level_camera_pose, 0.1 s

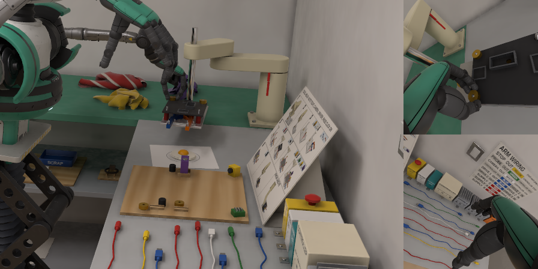R -95 257 1175, 0 100 0, 100 0 -7, 96, tips 15 -12 123, 21 106 124, 4 106 125, -13 107 122, -28 104 102. L -53 580 2204, 0 100 1, -93 1 -36, 18, tips 17 -29 124, 24 -62 126, 6 -64 125, -10 -42 56, -22 -42 51. Base. Camera 713, 2 31 95, 100 -8 0
R476564544500600500600500493096t500500500i500500500m500500500r500500500l500500500 L487645801500600501407501464018t500500500i500500500m500500500r500500500l500500500 B500500500

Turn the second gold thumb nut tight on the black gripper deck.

L487645801501600501407501463020i500499500m500499500
